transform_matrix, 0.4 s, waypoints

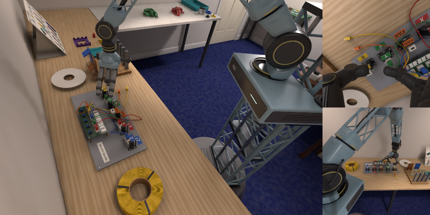R 736 -173 154, 0 2 -100, 16 99 2, 30, tips 0 -28 158, 30 125 156, 0 26 160, -30 124 157. Base. Camera 601 589 762, -14 -68 -72, -99 7 12
matrix: -0.987 0.162 0.001 0.736 0.162 0.987 0.017 -0.173 0.002 0.017 -1.000 0.154; gripper: 0.030; thumb: 0.000 -0.028 0.158; index: 0.030 0.125 0.156; middle: 0.000 0.026 0.160; ring: -0.030 0.124 0.157
base: 0.000 0.000 0.000

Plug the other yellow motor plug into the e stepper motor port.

matrix: -0.748 0.663 0.016 0.707 0.664 0.748 0.022 -0.215 0.003 0.027 -1.000 0.146; gripper: 0.031; thumb: 0.000 -0.029 0.158
